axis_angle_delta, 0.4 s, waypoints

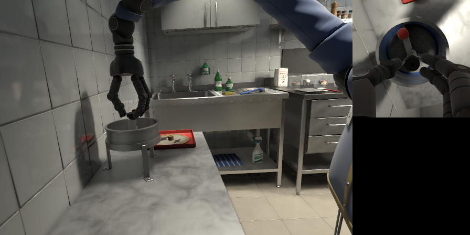R 759 6 1021, 0 0 -100, -100 -7 0, 36, tips 0 -30 177, 15 28 178, -15 29 178. Camera 345 583 1147, 39 -89 -22, -92 -39 -5

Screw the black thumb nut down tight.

position: -0.1 0.2 0.0; rotation: 0.00 0.00 1.00 48.5; gripper: 3.6; thumb: 0.0 0.0 0.0; index: 0.0 0.0 0.0; middle: 0.0 0.0 0.0
